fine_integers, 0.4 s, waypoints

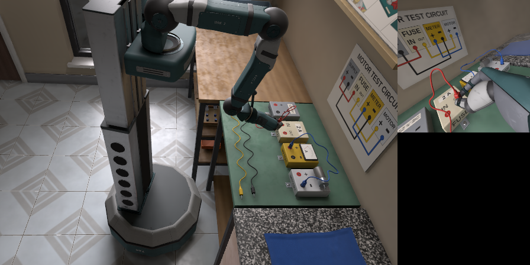R 543 93 903, 58 64 -50, 73 -68 -2, 0, tips 16 36 124, 16 57 125, 7 45 63. Base. Camera 303 -863 1762, -7 68 -73, 98 19 8
54339,9275,90314,-22145,-9540,-12649,0,1575,3625,12383,1648,5748,12516,664,4459,6282,0,0,0

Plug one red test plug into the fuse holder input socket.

56913,13787,88829,-21558,-10299,-12265,0,2065,6442,11068,2173,2954,11028,662,4467,6283,1,0,1
